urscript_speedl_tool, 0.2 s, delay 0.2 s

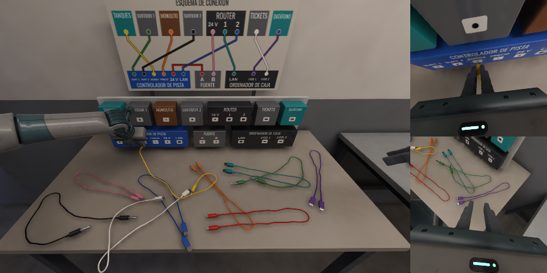R 549 346 368, -34 82 47, 81 0 58, 30. L -309 518 647, -1 83 56, 100 0 1, 11. Base. Head 0 36. Camera 589, 0 59 81, 100 0 0

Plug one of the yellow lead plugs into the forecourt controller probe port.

speedl(in_tool([0.000, 0.000, 0.000, 0.00, 0.00, 0.00]), a=5) # right
rq_move(196) # right
speedl(in_tool([0.000, 0.000, 0.000, 0.00, 0.00, 0.00]), a=5) # left
rq_move(254) # left
set_base([0.000, 0.000, 0.00])
set_head([0.00, 0.00])
